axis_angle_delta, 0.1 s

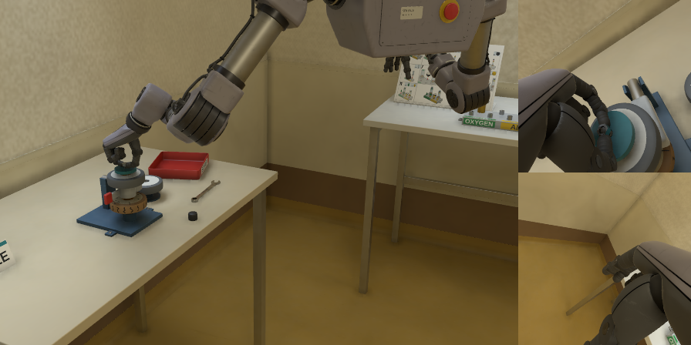R 522 -339 325, 0 0 -100, 100 0 0, 96, tips 15 -12 123, 26 105 124, 5 106 125, -16 106 122, -40 102 103. L 384 569 162, 0 0 -100, -59 -81 0, 2, tips 15 -34 108, 22 -57 110, 5 -45 63, -12 -42 56, -28 -40 51. Base. Camera -1124 726 737, 87 -31 -37, -34 -94 0

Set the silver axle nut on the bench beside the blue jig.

right position: 0.0 0.0 0.0
left position: 0.0 0.1 0.0; rotation: 0.22 0.35 -0.91 0.3; gripper: 0.0; thumb: 0.1 -0.4 -0.1; index: 0.0 0.5 -0.3; middle: 0.0 0.0 0.0; ring: 0.0 0.0 0.0; little: 0.0 0.0 0.0
base: 0.0 0.0 0.0
